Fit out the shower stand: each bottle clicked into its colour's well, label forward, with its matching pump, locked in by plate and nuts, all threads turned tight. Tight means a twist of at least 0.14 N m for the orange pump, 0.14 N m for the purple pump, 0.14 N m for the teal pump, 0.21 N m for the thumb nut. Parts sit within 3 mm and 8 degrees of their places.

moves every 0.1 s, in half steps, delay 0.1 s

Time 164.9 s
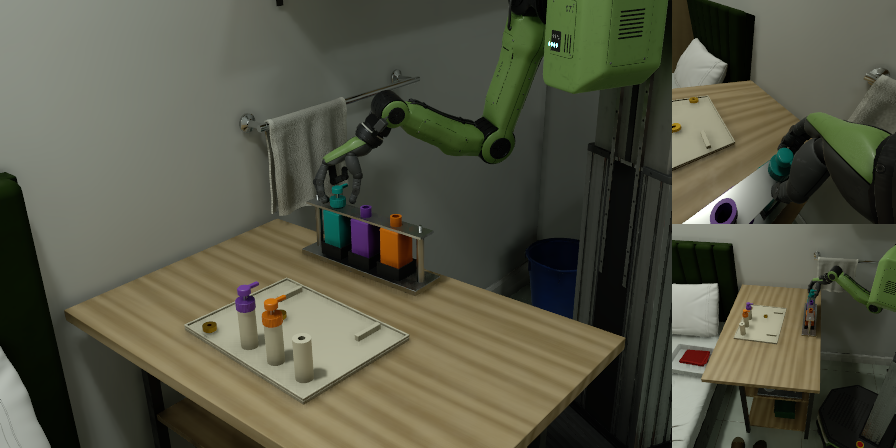C523 R498654637492596472404500527048t512516624i524578626m506578625r490542559e589637671

hold
Rr500499503
hold
Rr500500501
hold
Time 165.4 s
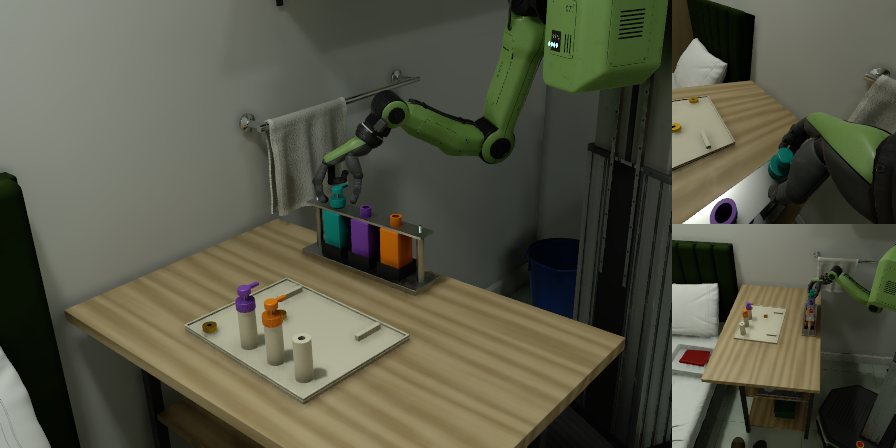C523 R498654637492596472404500527050t514514624i524580625m506579625r490540566e589637671

R500496500t501498500i500502500m500502500
R500480500
R498460501500502500500i500501500
R490436506502506499500
R476420516503508497500
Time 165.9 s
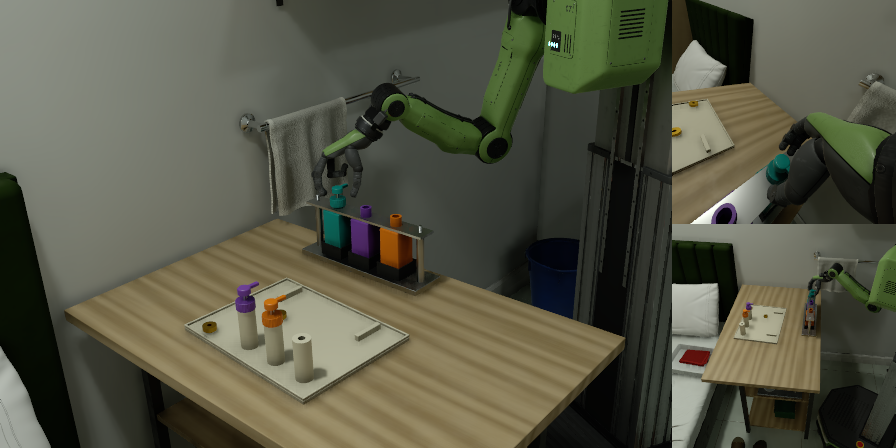C523 R498649637492596472404500528054t515512624i524581625m506581625r490540566e588636671

R452422530507514495500
R428434546510518494500
R415442558510520492500
R413444563508522493500
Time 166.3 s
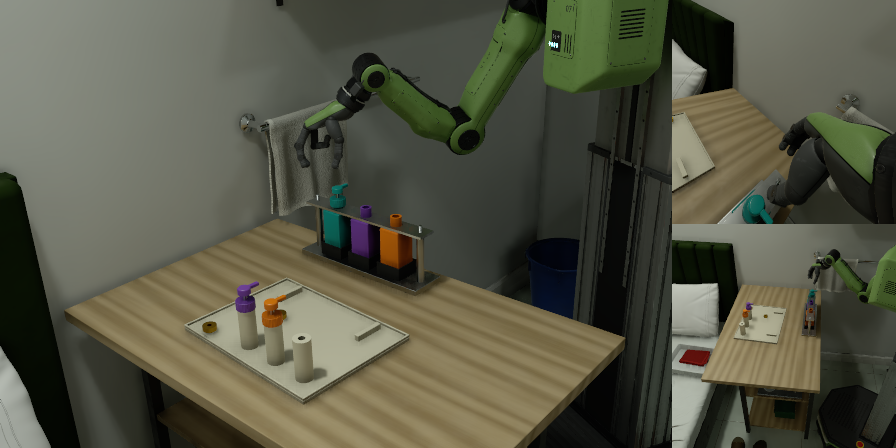C523 R487634644492597478408502538054t515512624i524581625m506581625r490540566e572630671

R421448560506524493500
R430454556502522495500
R447464545500518496500
R465476531501512497500
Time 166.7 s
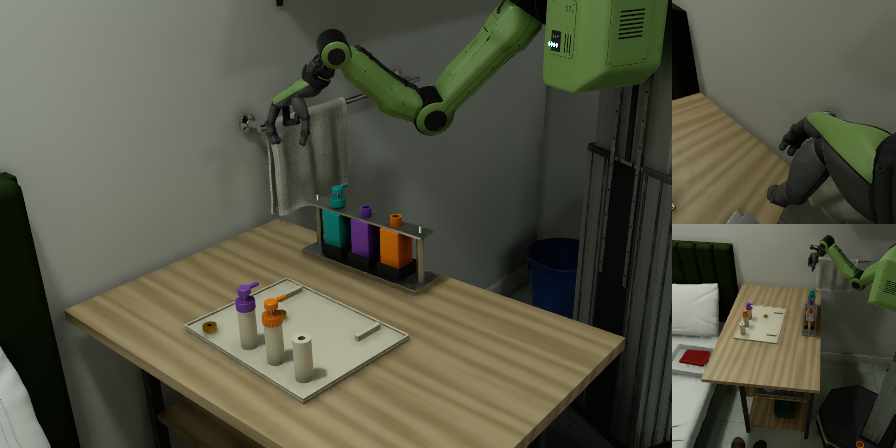C523 R471624656494598481415505553054t515512624i524581625m506581625r490540566e554618673

R483488517
R496496506500502500500
R501498502
hold
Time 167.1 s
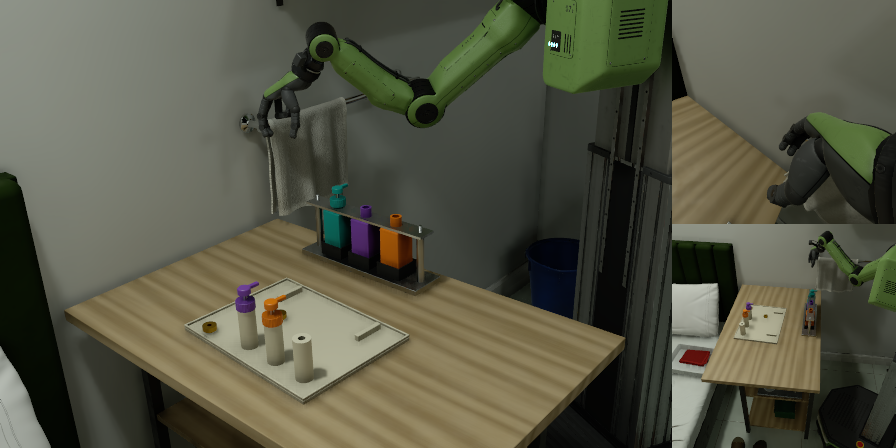C523 R468621659495598481417506556054t515512624i524581625m506581625r490540566e550613674

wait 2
B500500502
B500500509
B500500521
R499500498 B500500533
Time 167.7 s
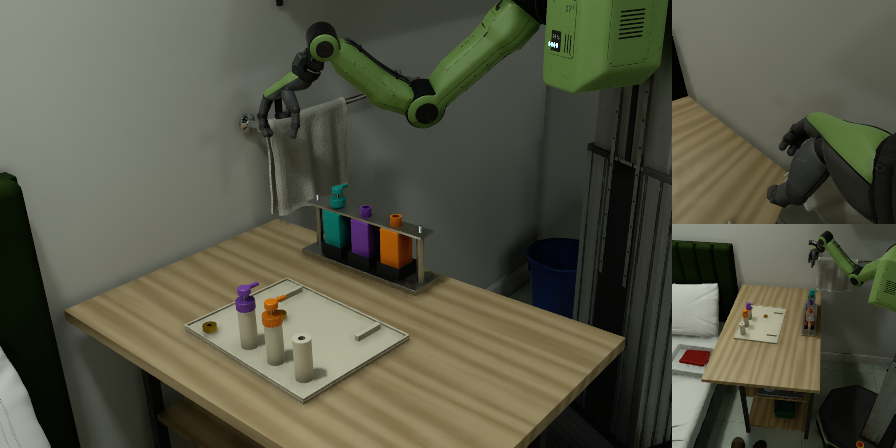C523 R468621658495598482417506555054t515512624i524581625m506581625r490540566e550614673

R499500496 B500500544
R500500496 B500500553
B500500562
B500500569
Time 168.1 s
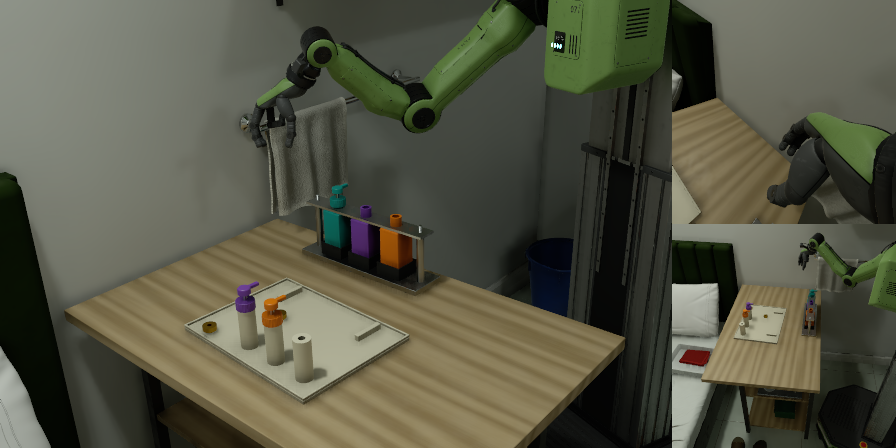C523 R465621637497598481411506545054t515512624i524581625m506581625r490540566e545614662

R499500498 B500500575
B500500579
B500500582
R502498499 B500500583
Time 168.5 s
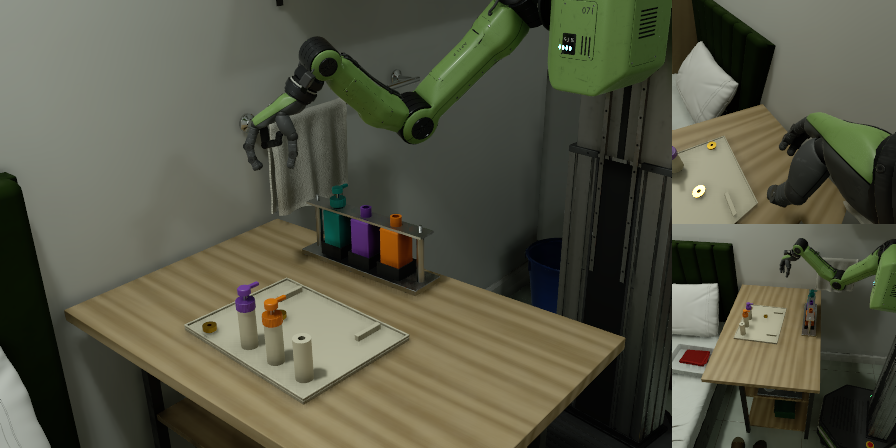C523 R467621600501598481403506525054t515512624i524581625m506581625r490540566e540614641

B500500583
B500500581
B500500577
B500500572
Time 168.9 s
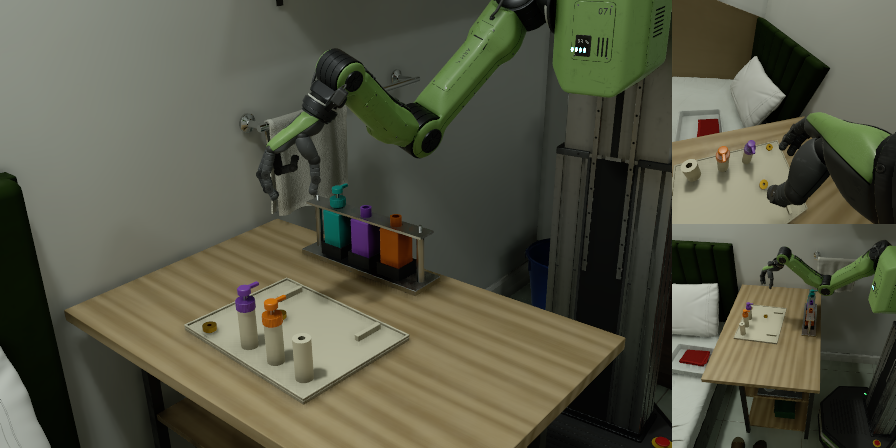C523 R479621560506598481400506502054t515512624i524581625m506581625r490540566e539613617

B500500565
B500500558
R500500500 B500500548
B500500538
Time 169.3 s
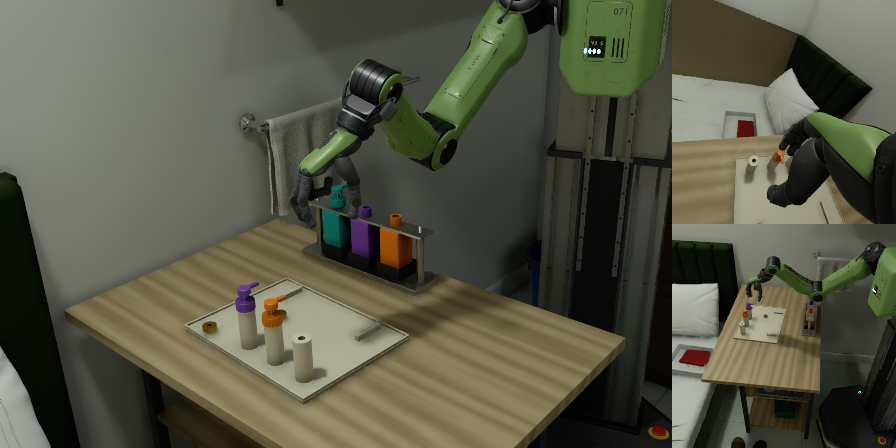C523 R495621530509598483402506483054t515512624i524581625m506581625r490540566e543613598

R499500503 B500500527
B500500516
R499500503
hold
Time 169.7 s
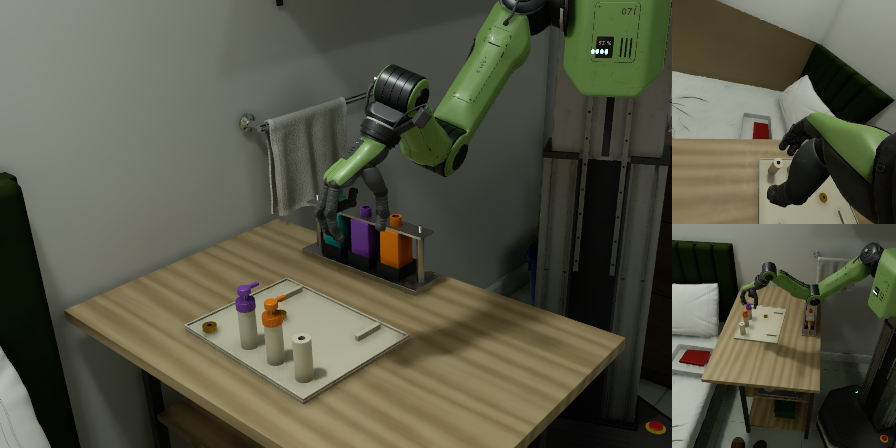C523 R504621518510598484404506474054t515512624i524581625m506581625r490540566e546614590

hold
hold
hold
R486510503502504499500
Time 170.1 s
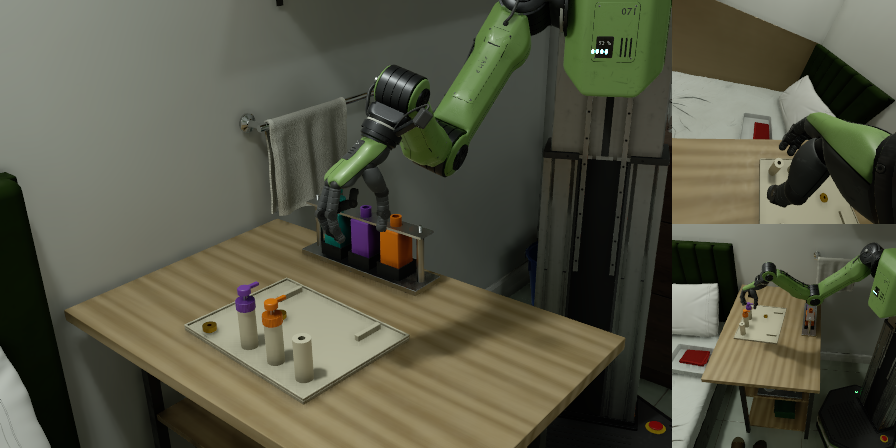C523 R504621518510598484404506474054t515512624i524581625m506581625r490540566e546614590

R471522507504506499500
R449538512507510497500
R434548518507514497500
R419558524507518497500
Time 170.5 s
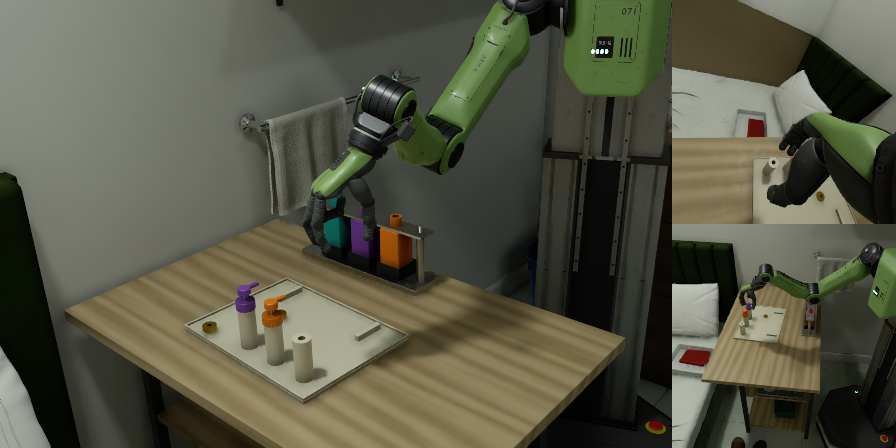C523 R496627520511599487402508480054t515512624i524581625m506581625r490540566e544613591

R414562528506520498500
R413564530504520499500
R415564534500520500500
R423564533498520501500
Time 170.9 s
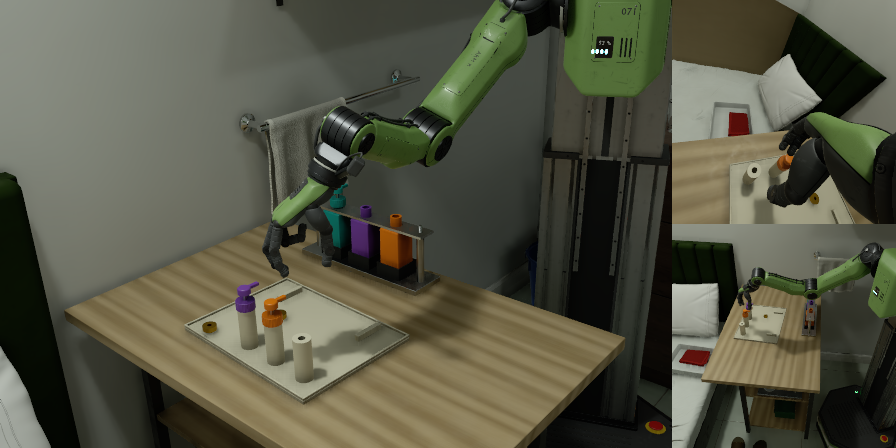C523 R479640526511599490401511494054t515512624i524581625m506581625r490540566e539609592

R435558530496518501500
R451544524496514501500
R469530519496510501500
R487516510498506501500
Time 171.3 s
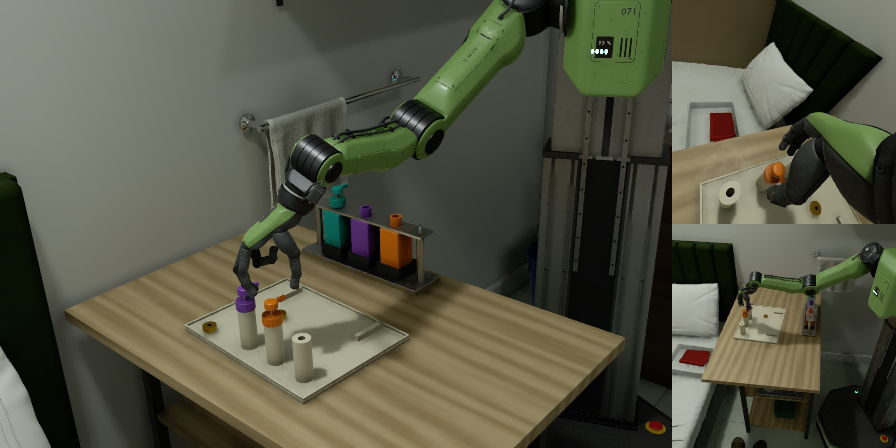C523 R467651531510599486401511506054t515512624i524581625m506581625r490540566e536605593

hold
hold
hold
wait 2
R501510502
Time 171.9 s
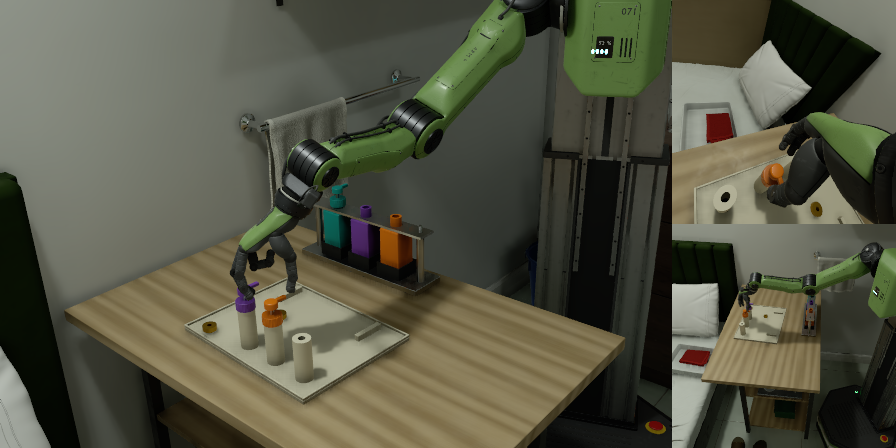C523 R466652532509599486401510507054t515512624i524581625m506581625r490540566e535605593

R501520502
R500532500500496500500
R500540500
R502542499500494500500
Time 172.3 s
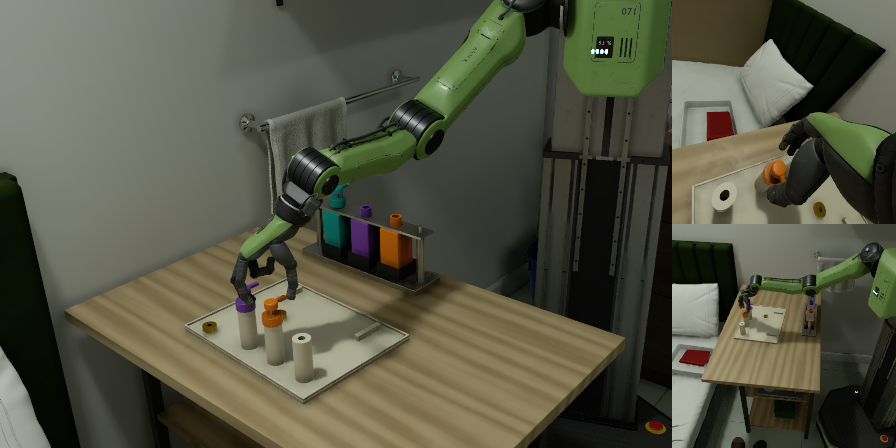C523 R465657532510599486401510506054t515512624i524581625m506581625r490540566e536605593

R502538499
R502528499500496500500
R500518500
R500508500500498500500
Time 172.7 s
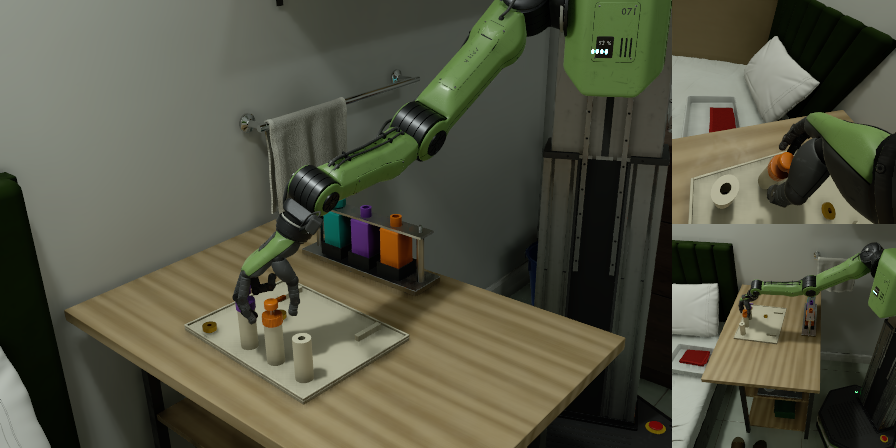C523 R466664532510598486401511503054t515512624i524581625m506581625r490540566e536606592

hold
R500500500
hold
Rt500505500i500496500m500496500
Rt500513500i500488500m500488500
Ri500488500m500488500
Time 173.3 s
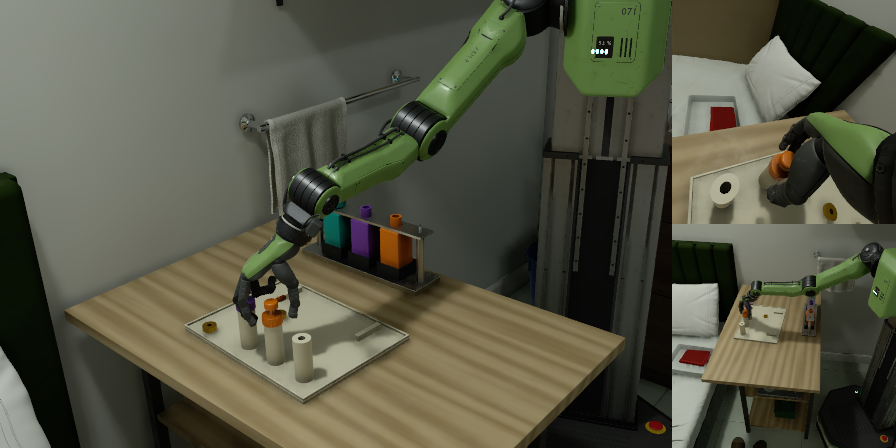C523 R466665532510598486401511502052t515513624i524580625m506581625r490540566e537606592

Rt500510500i500489500m500489500
Rt500502500m500495500
Rt500502499i499498499m500498499
Rt501514496i499495498m500494497r500500498
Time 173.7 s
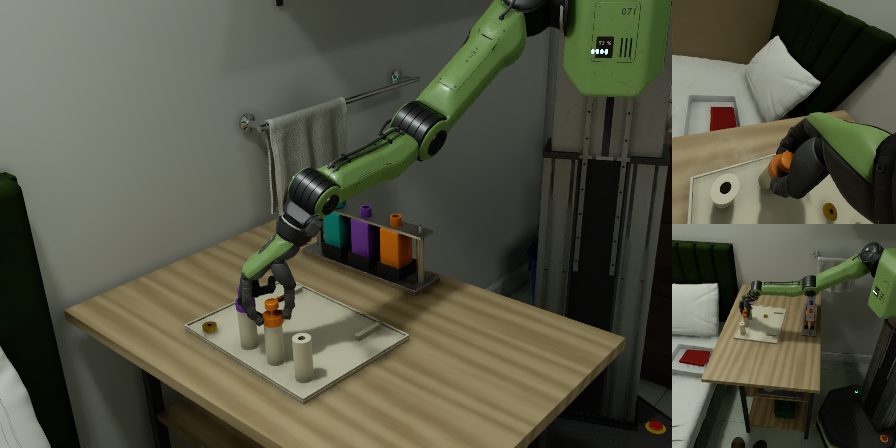C523 R466665532510598486401511502030t515523624i524568626m506569626r490540566e537606592

Rt502525493i498490497m500490496r500500497
Rt503526492i498488497m500489496
Rt503526492i498486496m499487495r500500497
Ri498485496m499486495r500500497
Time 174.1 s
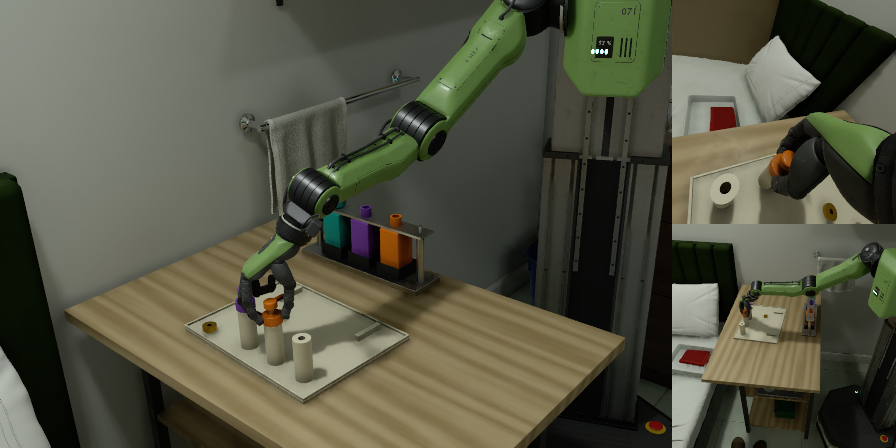C523 R466665532510598486401511502027t515526623i524568625m506568625r490541563e537606592

hold
Rr500501497
hold
hold
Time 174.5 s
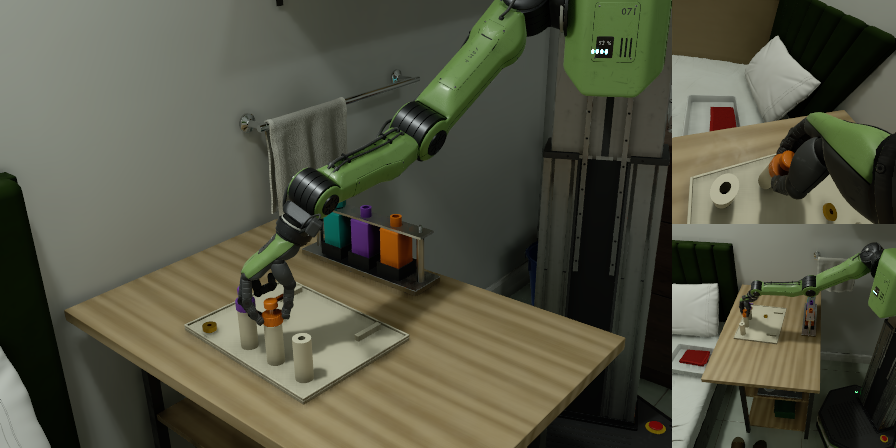C523 R466665532510598486401511502027t515525624i524567625m505567625r490541560e537606592

Rr500501497
R502500499
hold
hold
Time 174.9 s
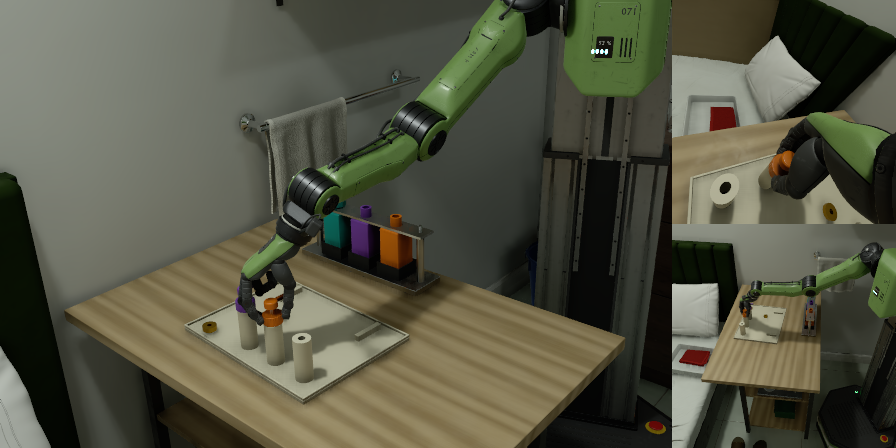C523 R466665532510598486401511502027t515525624i524567625m505567625r490542556e537606592

R502494499
R502482499e501484502
R500466500e501466502
R500460500e500458500
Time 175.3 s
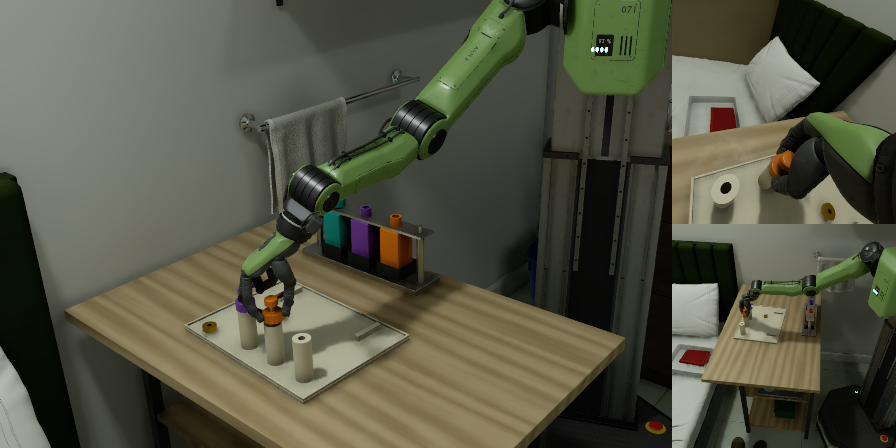C523 R466662532510598486401511502027t515525624i524567625m505567625r490542556e537605592

R503468501e500468500
Re500484500
hold
R499502498
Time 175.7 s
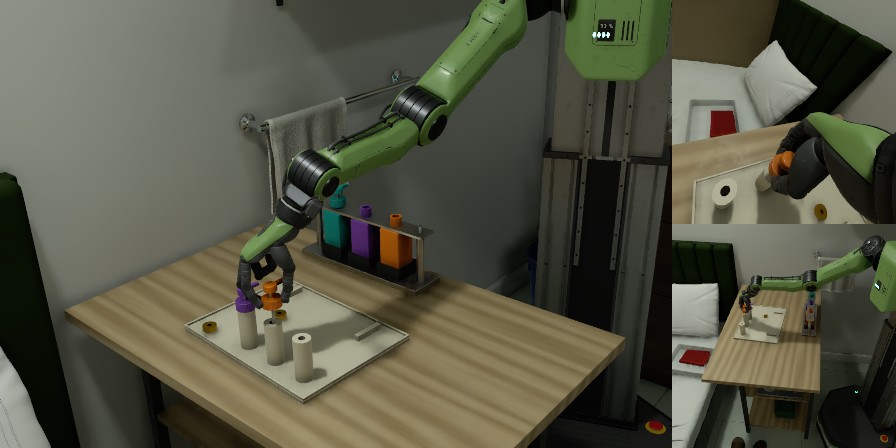C523 R466657532510599486401511502027t515525624i524567625m505567625r490542556e537598592

hold
hold
R502486499500502500500t502526491m500488496r500501500
R502470499500504500500
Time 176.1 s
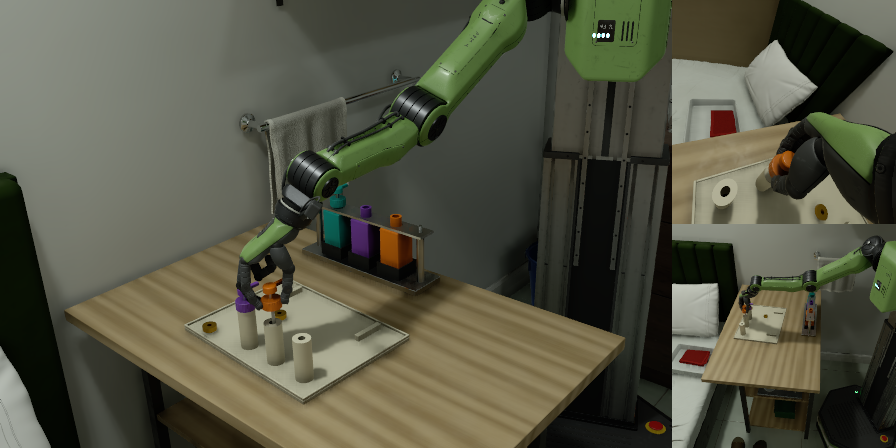C523 R466657532510598486401511502027t515525624i524567625m505567625r490542556e537598592

R500448500500506500500
R506434500500508500500
R531436503504504499500
R564452509506498500500
